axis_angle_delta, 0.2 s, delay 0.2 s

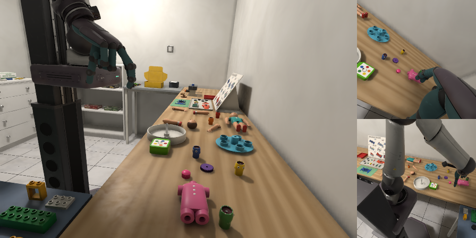R 348 -302 1064, 0 0 -100, 100 0 0, 96, tips 15 -9 124, 24 101 125, 6 103 125, -10 40 66, -22 39 59. Base. Camera 598 -725 1116, -16 94 -29, 98 18 6

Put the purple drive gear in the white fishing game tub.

position: 7.7 3.0 -4.4; rotation: -0.34 -0.12 0.93 0.1; gripper: 5.9; thumb: 0.0 2.0 0.1; index: 0.0 -1.5 0.0; middle: 0.0 -2.0 0.0; ring: 0.0 0.0 0.0; little: 0.0 0.0 0.0
base: 0.0 0.0 0.0
